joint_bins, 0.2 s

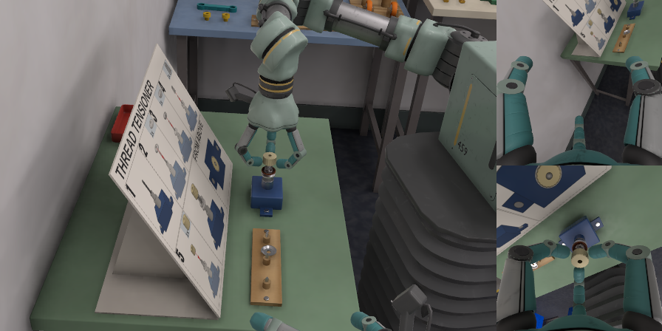R joints 102 34 -89 113 -115 113 26, 438 -127 87, 0 0 -100, -96 -28 0, 32, tips 0 -24 132, 20 12 133, -21 12 133. L joints -25 126 -8 82 2 75 144, 514 415 207, 45 -77 -44, -85 -52 4, 142, tips 0 82 147, 71 -41 147, -71 -41 147. Torso joints 265. Base. Camera 679 816 742, -17 -81 -56, -98 17 5

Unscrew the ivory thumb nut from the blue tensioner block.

121 128 138 128 119 139 208 57 128 128 128 128 128 128 128 128 128 128 128 128 128 128 128 128 255 128 128 128 128 128 128 128 128 128 128 128 128 128
